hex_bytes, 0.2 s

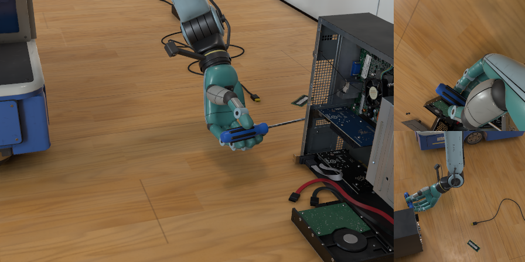R 100 481 897, 46 3 -89, -9 100 -1, 18, tips 18 38 148, 25 75 149, 4 74 149, -15 72 145, -33 70 130. Camera 573, 1 47 88, 100 -3 0

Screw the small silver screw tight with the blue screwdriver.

7E77FE7FF800800800F80800800800800800800800800800800800800800800800
